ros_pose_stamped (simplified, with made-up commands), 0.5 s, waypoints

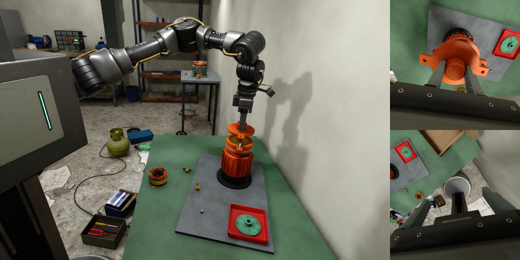R 453 -64 1354, 0 0 -100, 0 -100 0, 110. L 541 524 1035, 0 1 -100, 19 -98 -1, 40. Base. Camera 647 -216 1372, -33 83 -45, 92 39 4
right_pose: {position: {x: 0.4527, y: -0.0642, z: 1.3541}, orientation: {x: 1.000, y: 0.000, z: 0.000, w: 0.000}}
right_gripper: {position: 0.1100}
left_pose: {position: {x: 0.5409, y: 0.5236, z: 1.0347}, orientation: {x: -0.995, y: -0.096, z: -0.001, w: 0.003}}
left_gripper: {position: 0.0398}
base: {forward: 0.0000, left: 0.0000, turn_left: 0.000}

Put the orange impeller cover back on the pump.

right_pose: {position: {x: 0.4523, y: -0.0638, z: 1.3541}, orientation: {x: 1.000, y: 0.000, z: 0.000, w: 0.000}}
left_pose: {position: {x: 0.5435, y: 0.5095, z: 1.0326}, orientation: {x: -0.995, y: -0.095, z: 0.001, w: 0.000}}
left_gripper: {position: 0.0298}
